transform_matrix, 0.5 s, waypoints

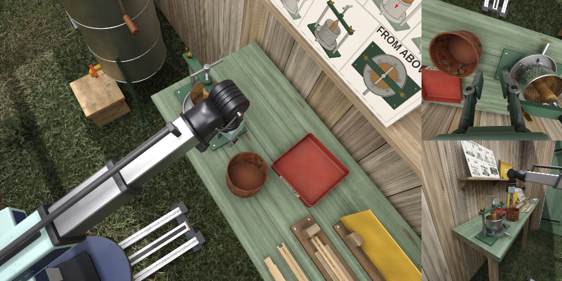R 805 37 203, 0 0 -100, -31 95 0, 32. Base. Camera 617 -218 1003, 17 32 -93, 86 -52 -2
matrix: -0.952 -0.305 0.000 0.805 -0.305 0.952 0.004 0.037 -0.001 0.004 -1.000 0.203; gripper: 0.032
base: 0.000 0.000 0.000

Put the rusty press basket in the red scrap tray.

matrix: -0.863 -0.506 -0.004 0.793 -0.506 0.863 0.001 -0.008 0.003 0.003 -1.000 0.129
